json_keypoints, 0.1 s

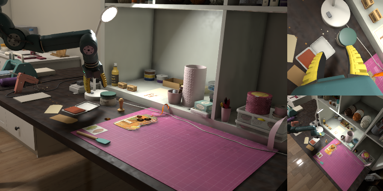R 179 276 843, -27 36 -89, 32 91 27, 60. Base. Camera 1228 -524 1197, -65 70 -28, 72 69 4
{"arm": {"points": [212.2, 232.1, 949.9, 166.5, 239.4, 832.1, 192.5, 312.2, 853.9]}, "base": [0.0, 0.0, 0.000]}

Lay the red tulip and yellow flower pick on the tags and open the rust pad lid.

{"arm": {"points": [230.1, 222.7, 948.9, 175.7, 244.4, 836.9, 210.9, 311.7, 861.2]}, "base": [0.1, 0.0, 0.000]}
